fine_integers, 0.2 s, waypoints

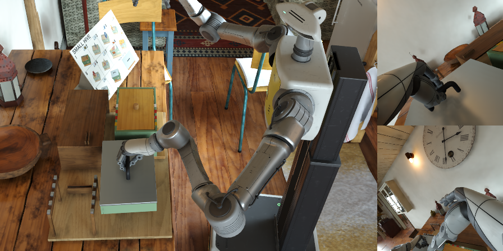R 605 -222 571, -15 92 -37, 96 23 18, 104, tips 9 -10 133, 25 112 135, 7 113 135, -11 113 131. L 624 265 185, 29 4 -96, -95 -13 -29, 0, tips 17 -42 133, 24 -55 134, 6 -52 134, -11 -55 131. Base. Camera 381 1365 1379, 2 -75 -67, -99 -9 6
60469,-22166,57108,-11978,-17260,-10189,10370,876,-998,13307,2489,11225,13492,652,11269,13534,-1138,11309,13134,62430,26476,18498,-21887,19099,-2891,0,1727,-4231,13319,2393,-5543,13433,594,-5204,13395,-1092,-5465,13104,0,0,0

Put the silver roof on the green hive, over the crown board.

60449,-22170,57118,-11979,-17269,-10190,10370,877,-993,13308,2491,11221,13493,655,11266,13535,-1140,11305,13136,62677,26397,24188,-21888,19098,-2848,0,1852,-5762,12747,2263,-4716,13104,638,-5019,13227,-1088,-5195,12980,-13,19,4
